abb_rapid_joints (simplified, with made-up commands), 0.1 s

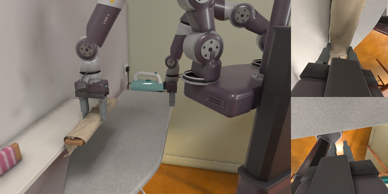R joints -41 54 10 97 -2 22 -8, 361 71 972, -3 -4 -100, 78 -63 1, 24. L joints 71 14 40 93 0 32 -112, 177 531 1091, -1 -1 -100, -66 -75 1, 52. Torso joints 887. Base. Camera -446 689 1410, 81 -46 -37, -49 -87 0
T_ROB_R: MoveAbsJ [-41.2,54.2,10.1,97.0,-2.3,21.5,-7.7], v10, fine, tool0;
T_ROB_R: g_MoveTo 24.4;
T_ROB_L: MoveAbsJ [71.1,14.4,40.2,93.5,-0.4,32.3,-111.8], v10, fine, tool0;
T_ROB_L: g_MoveTo 52.5;
Set_torso [886.7];
Set_base [0.0,0.0,0.0];

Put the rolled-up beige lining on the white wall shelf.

T_ROB_R: MoveAbsJ [-41.2,54.1,10.1,97.0,-2.3,21.5,-7.8], v10, fine, tool0;
T_ROB_L: MoveAbsJ [69.5,19.6,37.9,87.6,-0.2,35.1,-110.3], v300, fine, tool0;
T_ROB_L: g_MoveTo 49.8;
Set_base [0.0,-0.1,0.0];
